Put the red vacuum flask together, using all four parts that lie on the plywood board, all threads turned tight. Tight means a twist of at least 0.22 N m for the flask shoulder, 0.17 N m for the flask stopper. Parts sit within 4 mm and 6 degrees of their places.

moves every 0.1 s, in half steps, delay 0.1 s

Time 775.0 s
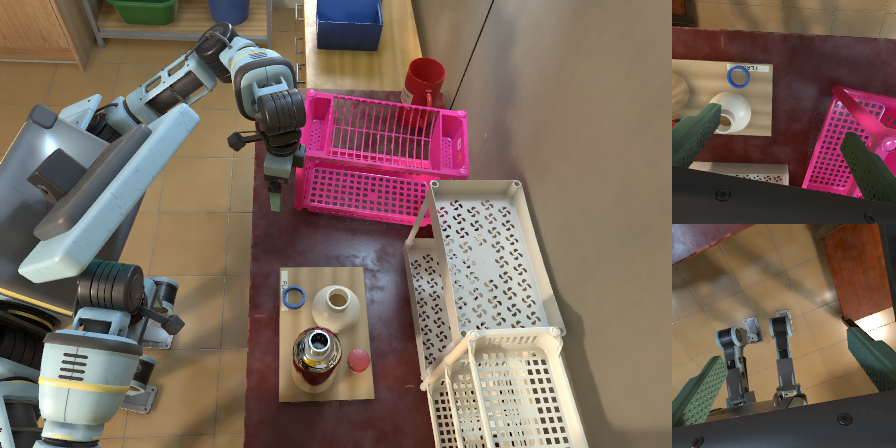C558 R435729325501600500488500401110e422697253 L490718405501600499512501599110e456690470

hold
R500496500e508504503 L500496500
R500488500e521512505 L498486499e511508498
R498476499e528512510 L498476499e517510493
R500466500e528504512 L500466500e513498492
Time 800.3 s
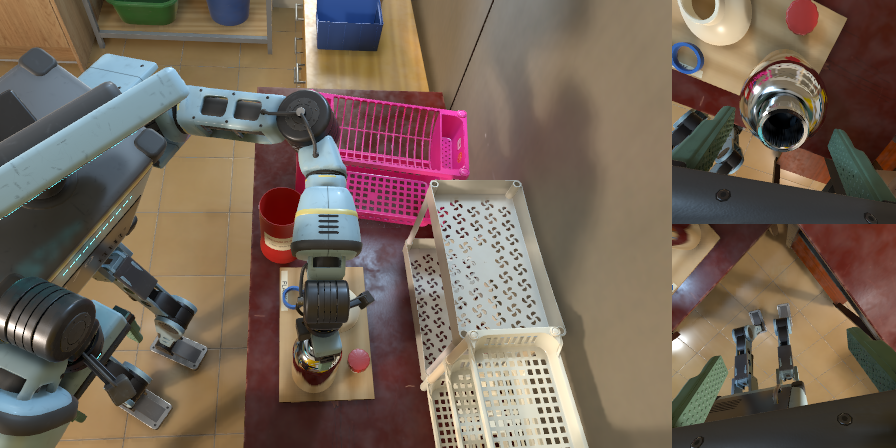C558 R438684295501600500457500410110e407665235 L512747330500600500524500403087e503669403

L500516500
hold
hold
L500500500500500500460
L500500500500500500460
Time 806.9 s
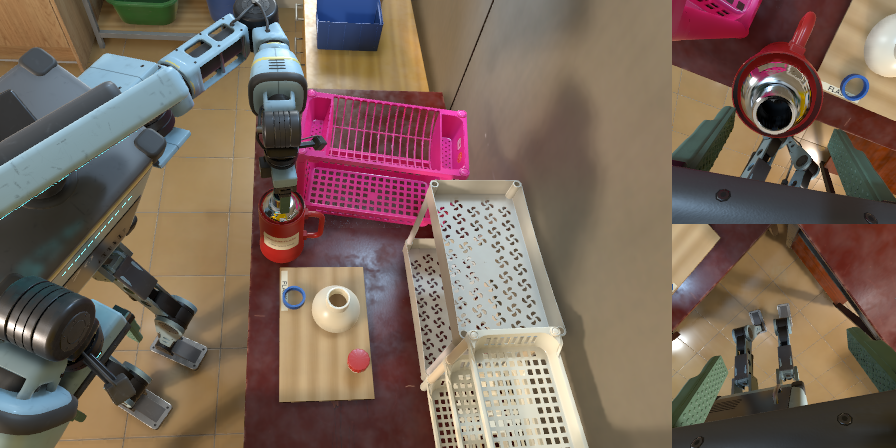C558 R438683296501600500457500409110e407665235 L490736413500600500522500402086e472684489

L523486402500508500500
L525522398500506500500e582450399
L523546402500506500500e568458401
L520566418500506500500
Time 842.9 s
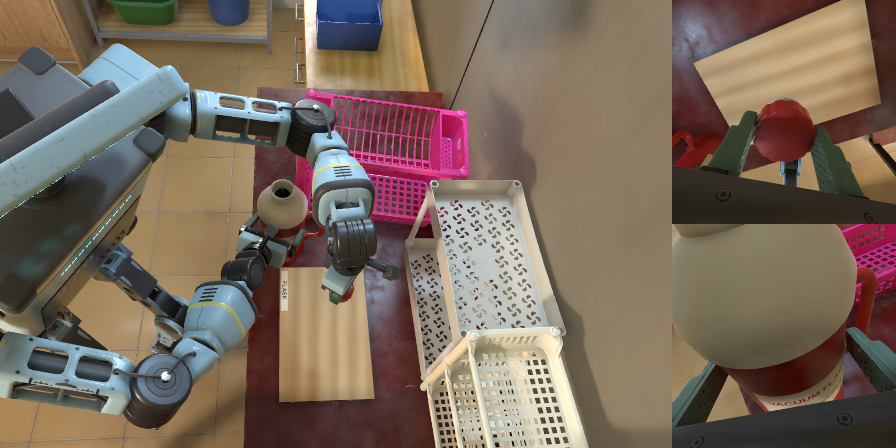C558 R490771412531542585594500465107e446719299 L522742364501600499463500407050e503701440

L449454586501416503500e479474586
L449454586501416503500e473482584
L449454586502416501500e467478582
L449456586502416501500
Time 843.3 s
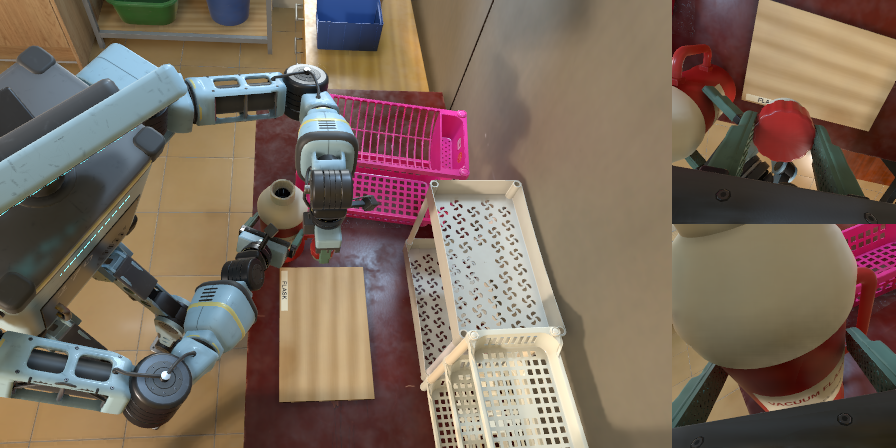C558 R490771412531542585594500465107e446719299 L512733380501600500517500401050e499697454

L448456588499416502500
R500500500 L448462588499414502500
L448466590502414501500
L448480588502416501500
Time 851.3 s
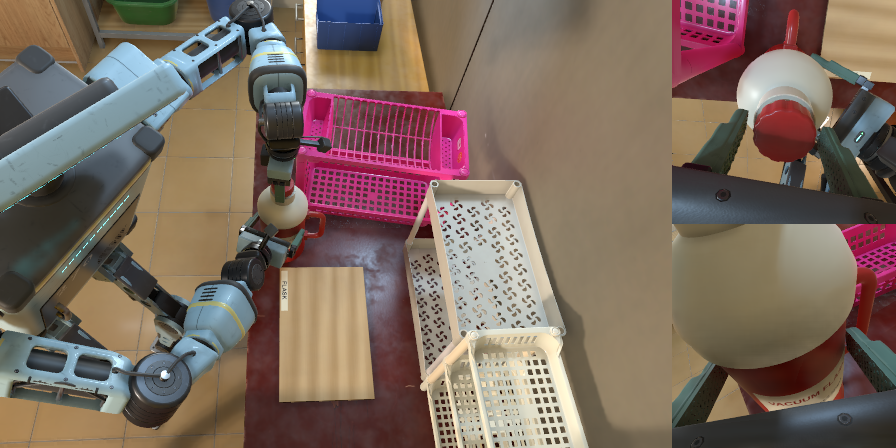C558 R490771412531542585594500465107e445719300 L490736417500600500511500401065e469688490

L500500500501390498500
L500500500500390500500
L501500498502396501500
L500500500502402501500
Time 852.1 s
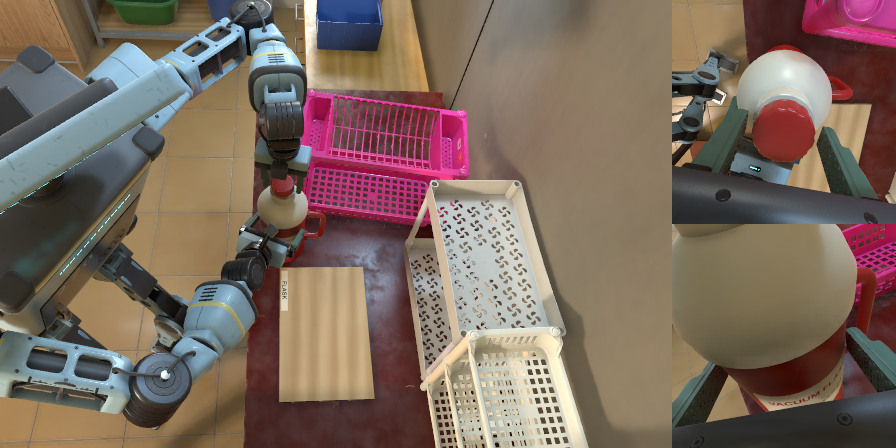C558 R490771412531542585594500465107e445719300 L490736417500600500599500489061e469688490

L500500500500498500490
L500500500500506500490
L500500500500528500490
L500500500500556500500
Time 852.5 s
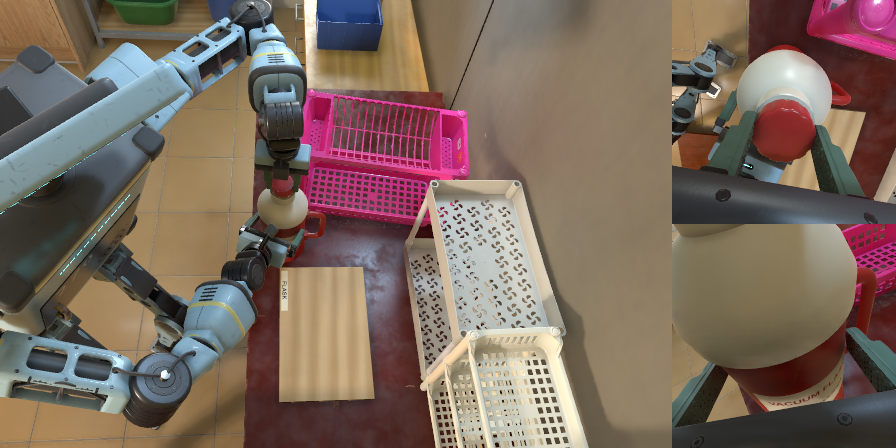C558 R490771412531542585594500465107e445719300 L490736417500600500599500490050e469688490

L500500500500580500500
L500500500499596502500
L500500500499604502500
L500500500499608502500e502494501
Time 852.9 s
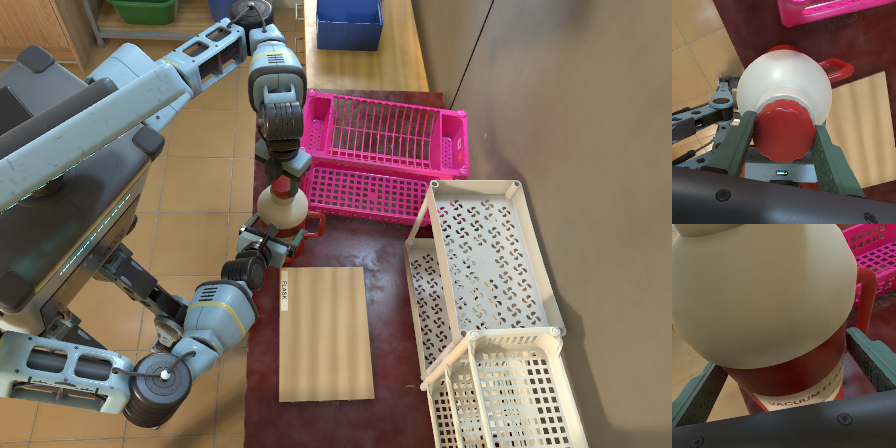C558 R490771412531542585594500465107e445719300 L490736417500600500575500434050e469688490

L498500499499610502500
L500500500499612502500
L500500500499612502500
L500500500499610502500
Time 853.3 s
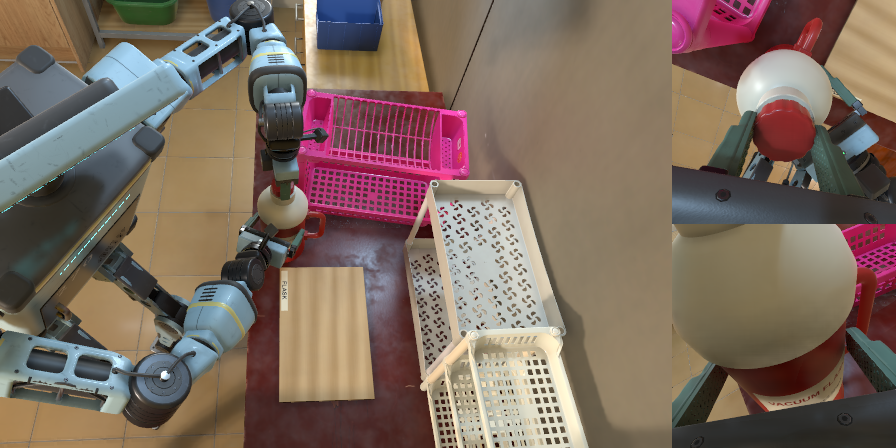C558 R490771412531542585594500465107e445719300 L490736417500600500502500400050e469688490

L498500499499610502500
L498500499499610502500
L500500500497610501500
L500500500497610501500
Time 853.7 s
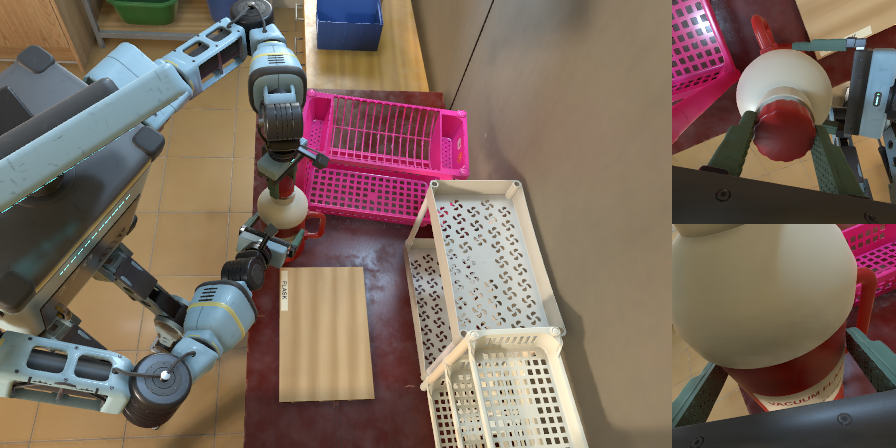C558 R490771412531542585594500465107e445719300 L490736417500600500435501424050e469688490

L500500500499610502500
L498500499499612502500
L498500499499612504500
L500500500499610504500
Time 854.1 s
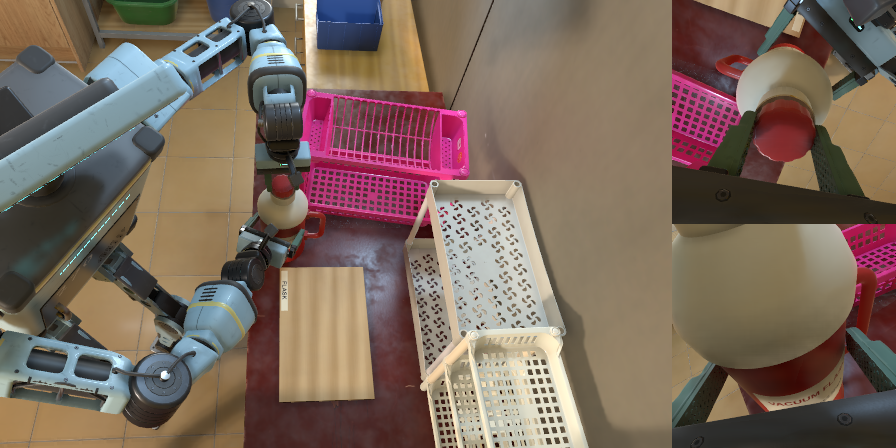C558 R490771412531542585594500465107e445719300 L490736417501600500400501496050e469688490

L500500500499610504500
L498502499501610504500
L498502499501610504500
L497502501501612504500
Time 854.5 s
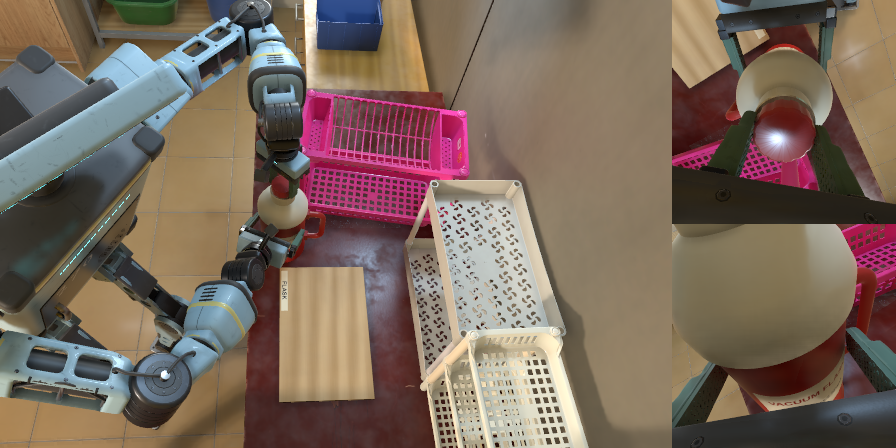C558 R490771412531542585594501465107e445719300 L490736417501600500429501571050e469688491

L499502502501612503500
L499502502501610503500e506496496
L500502500501610503500
L500502500502610501500
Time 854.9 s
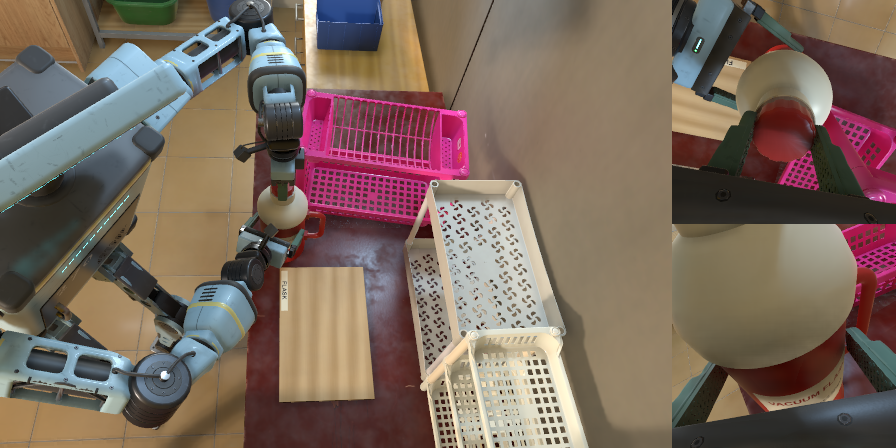C558 R490771412531542585594500465107e445719300 L490737417500600499515501599050e469687491

L500502500502606501500
L500502500500598500500
L500502500500584500500
L500502500500566500500
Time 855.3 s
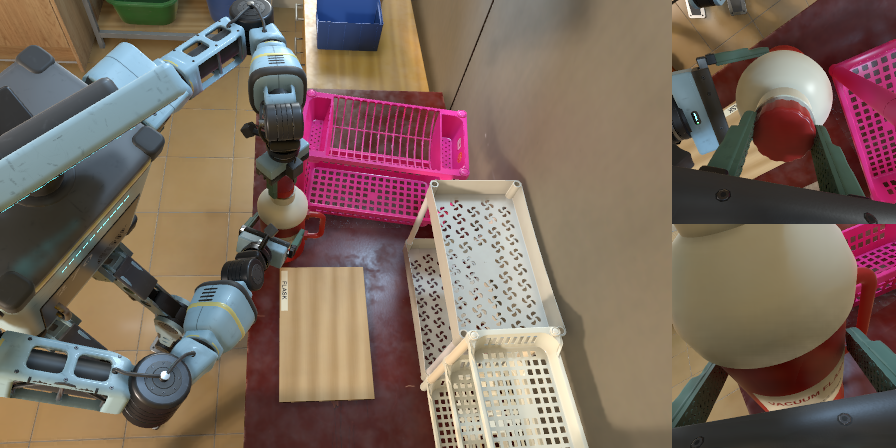C558 R490771412531542585594500465107e445719300 L490737417500600500579500562050e469688491

L500500500500538500500
L500500500500514500500
hold
hold
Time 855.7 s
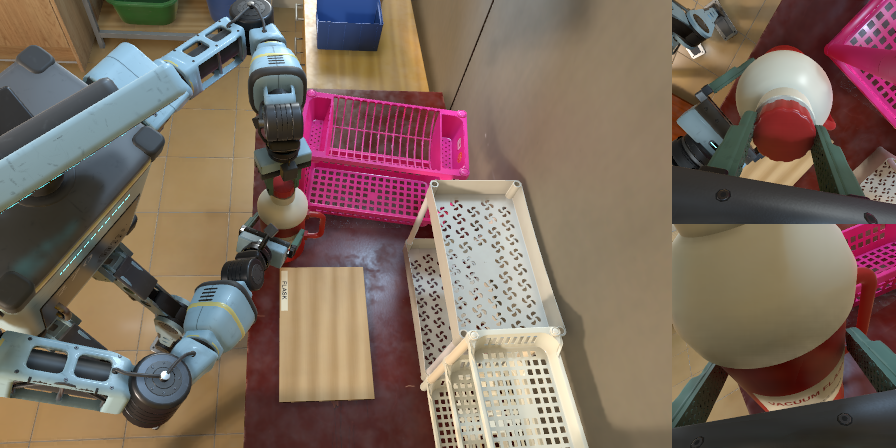C558 R490771412531542585594500465107e445719300 L490737417500600500591500541050e469688491

L500500500500500500514
hold
hold
hold
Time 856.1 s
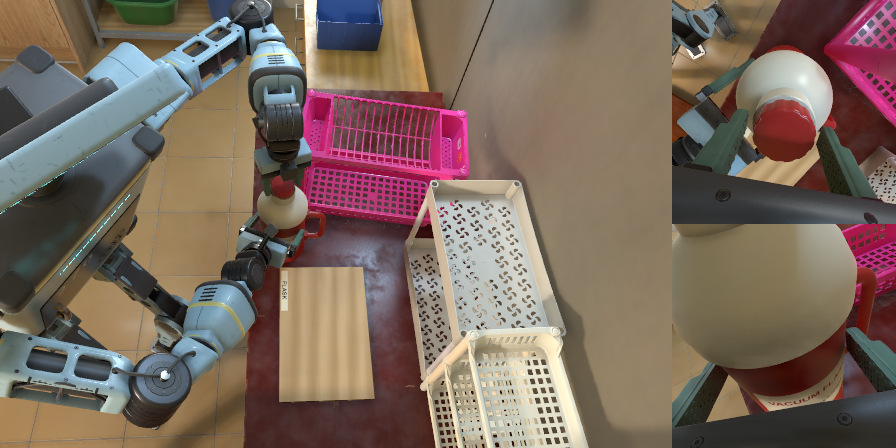C558 R490771412531542585594500465107e445719300 L490737417500600500591500541064e469688491

L500500500500496500500
L500500500500478500500
L500500500502456501500
L500500500502434501500
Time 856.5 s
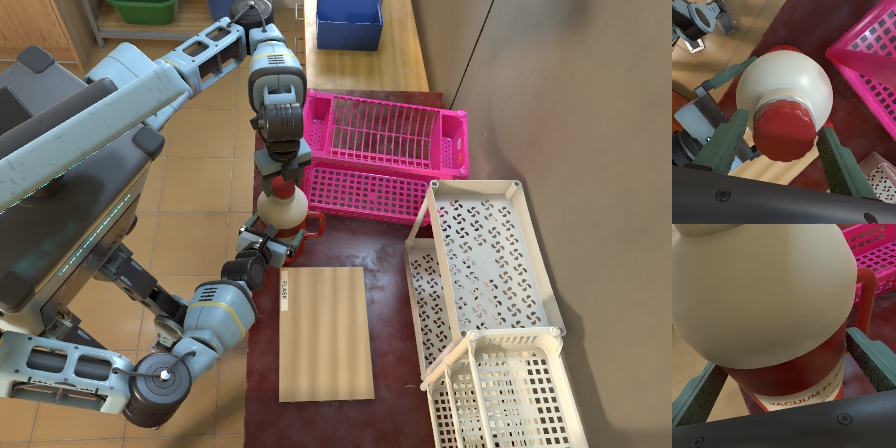C558 R490771412531542585594500465107e445719300 L490737417500600500586500551064e469688491

L502500501500416500500
L502500501501408498500
L500500500501406498500
L500500500500406500500
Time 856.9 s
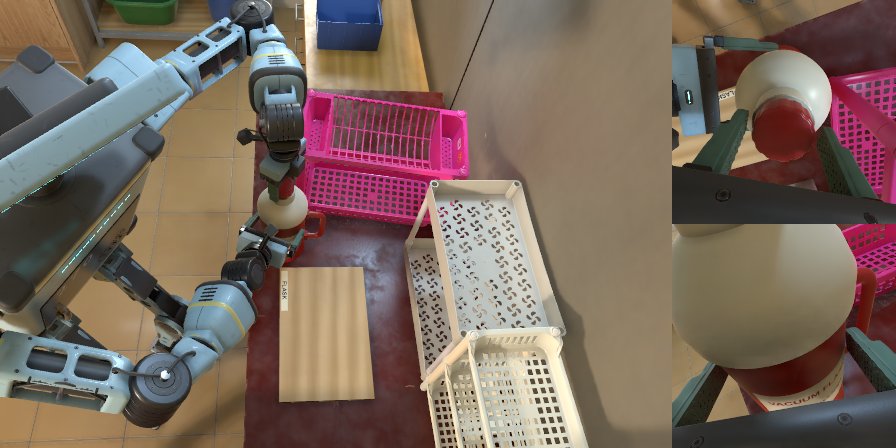C558 R490771412531542585594500465107e445719300 L490737417500600500539500592064e469688490

L500500500500412500500
L500500500500430500500
L500500500500450500496
L500498500500474500500
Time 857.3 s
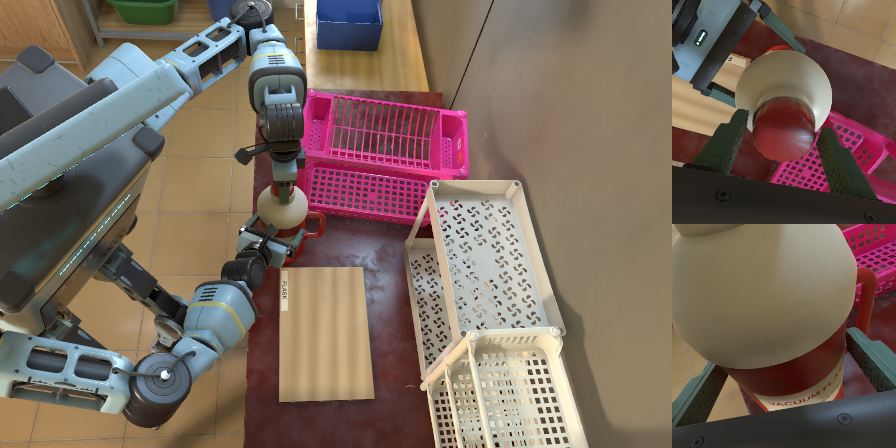C558 R490771412531542585594500465107e445719300 L490737417500600500482500598064e469688490

L500500500500492500496
L500500500
L500500500500500500496
hold
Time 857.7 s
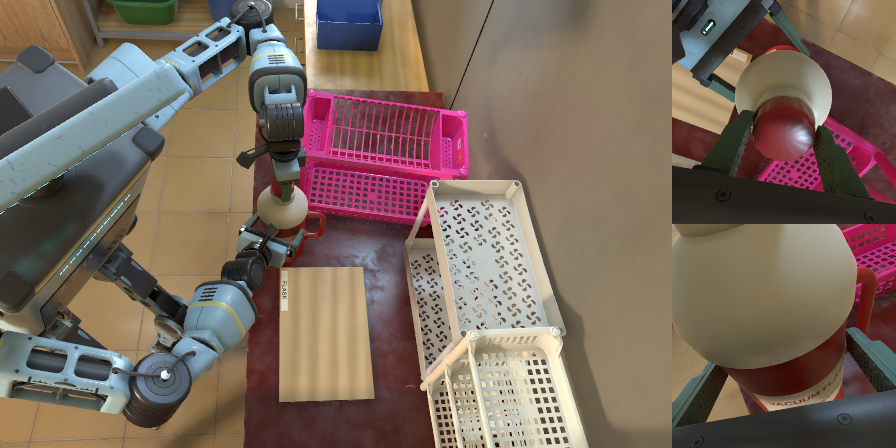C558 R490771412531542585594500465107e445719300 L490737417500600500474500597052e469688491

L500500500500502500496
hold
L500500500500504500496
L500500500500526500500
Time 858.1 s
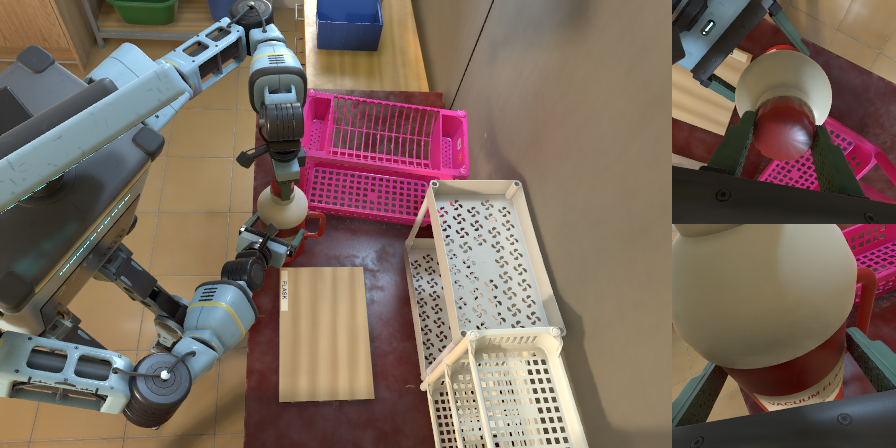C558 R490771412531542585594500465107e445719300 L490737417500600500476500597050e469688491

L500500500500552500496
L500502500500578500500
L500502500500592500500
L500502500500584500500
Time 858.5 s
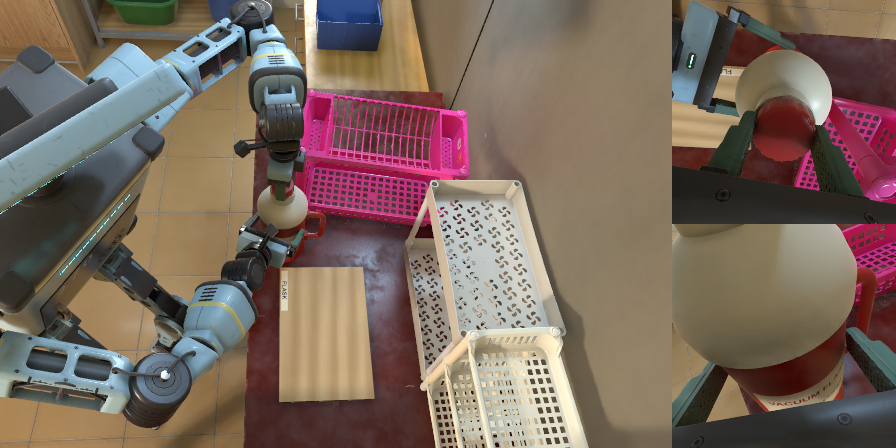C558 R490771412531542585594500465107e445719300 L490737417500600500520500598050e469688490

L500502500499568502500
L500502500499556502500
L500502500499552502500
L500502500499548502500
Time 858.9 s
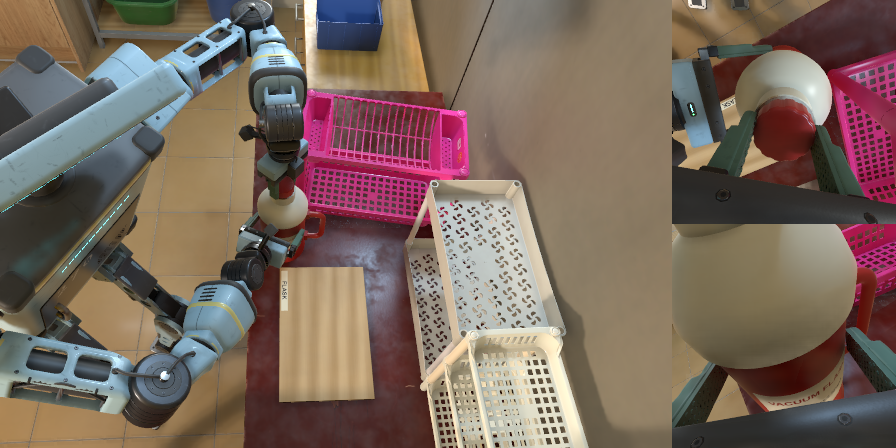C558 R490771412532542585594500465107e445719300 L490737417500600501567499574050e469689490

L500502500499542502500
L500502500500528500500
L498502499
hold
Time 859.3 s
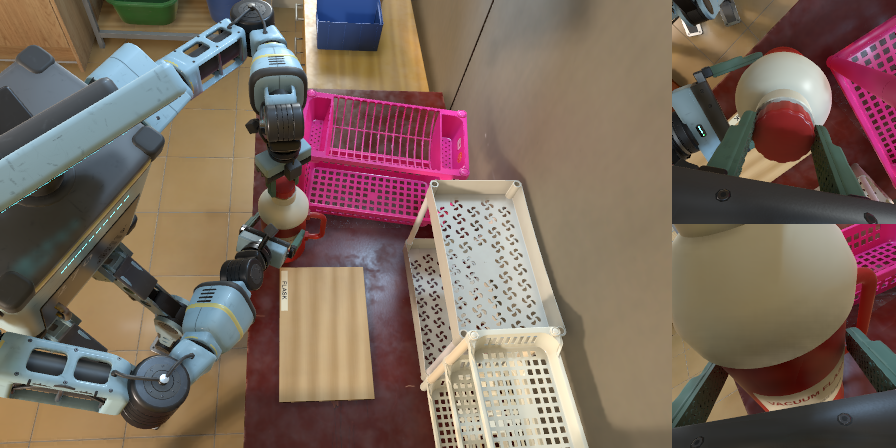C558 R490771412533542584593500463107e445721299 L490737417500600501579499561050e469689490

hold
R498500499500498500500 L500500500500502500490
R498500499500500500510 L500500500500500500536
hold
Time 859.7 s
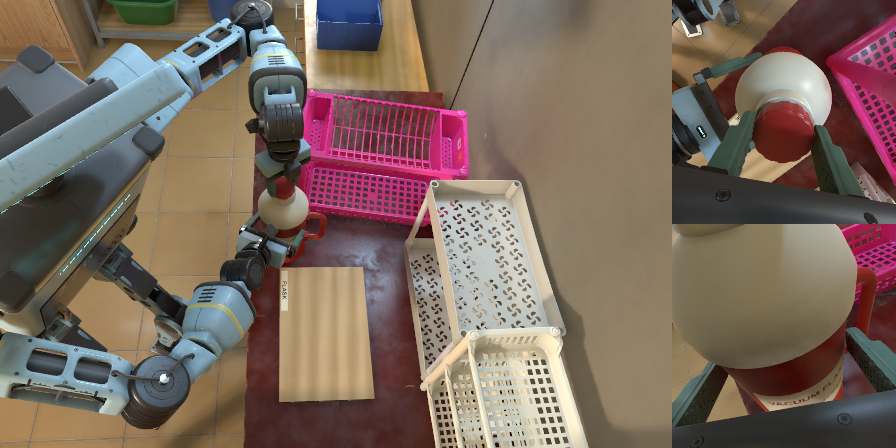C558 R490771412533543584593500463110e444721299 L490737417500600500579500561058e469689490

hold
hold
hold
hold
R499498496 L500496500
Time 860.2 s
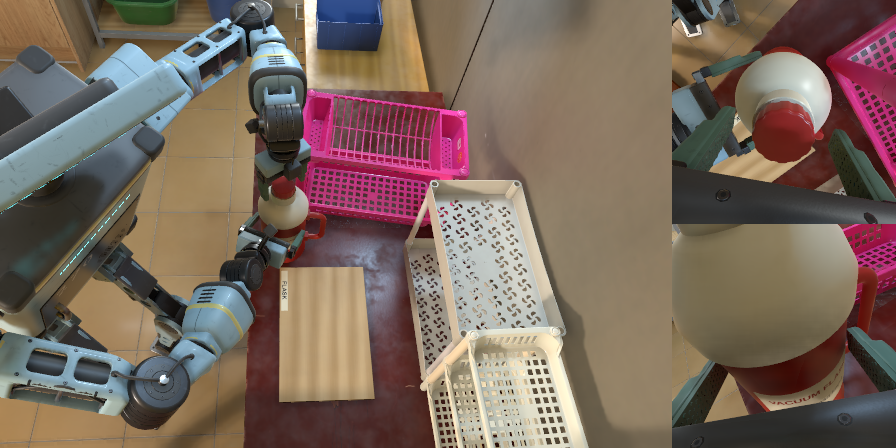C558 R490771412533542584593500464110e445721299 L490737417500600501579499561086e469689490

R493492483 L500476500
R488484468 L500452500
R483480458 L503430499
R480476453 L503418499
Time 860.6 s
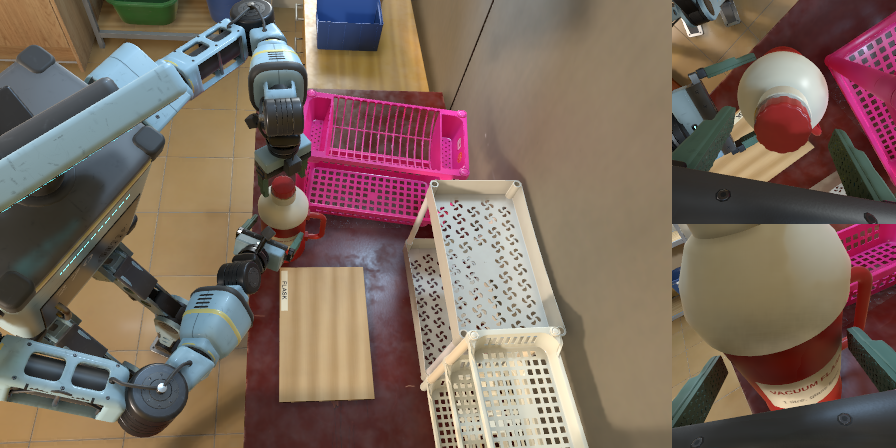C558 R488768407533543584593500464110e443720291 L490730417500600501579499561086e470688489

R477472443 L500428500
R475468436 L500448500
R477472443 L500472500
R482480460
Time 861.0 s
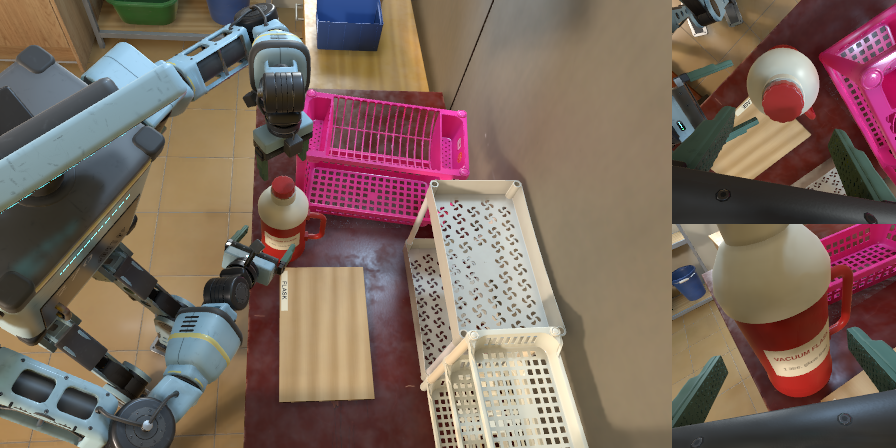C558 R484763396533542584593500463110e441719280 L490717417501600500579499561086e474688487

R490490480
hold
hold
hold
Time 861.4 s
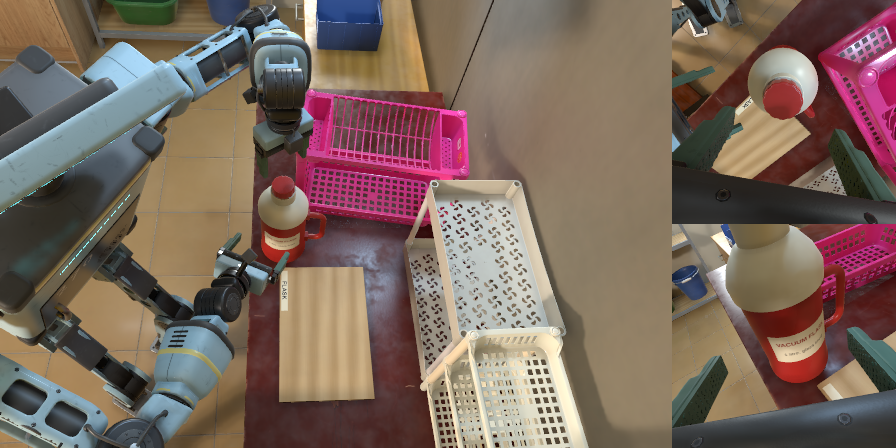C558 R482760391533542584593500464110e439717274 L490715417500600501579499561086e474688487

hold
hold
hold
hold
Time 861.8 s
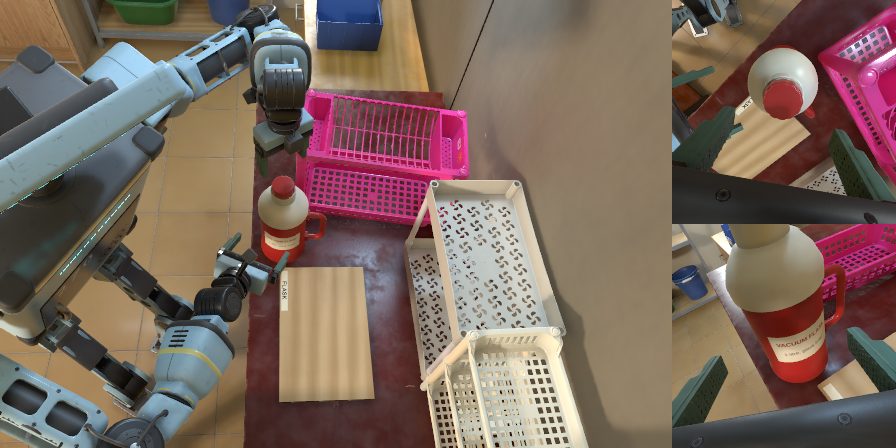C558 R482760391533542584593500464110e439717274 L490715417500600501579499561086e474688487

hold
hold
hold
hold
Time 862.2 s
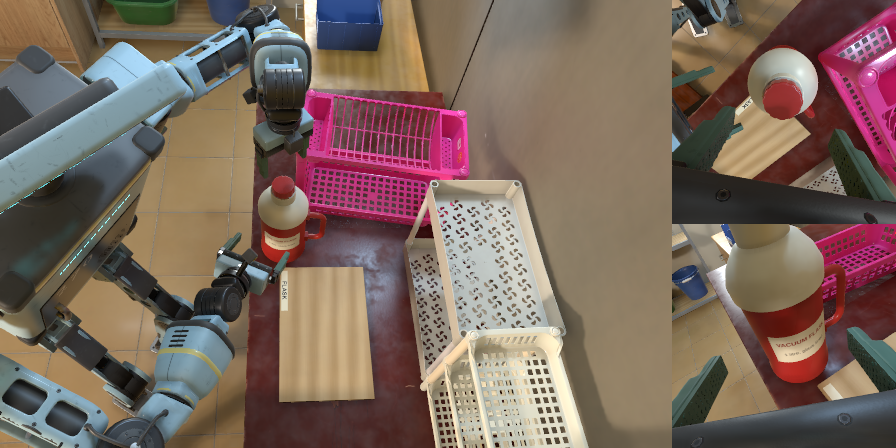C558 R482760391533542584593500464110e439717274 L490715417500600501579499561086e474688487

done
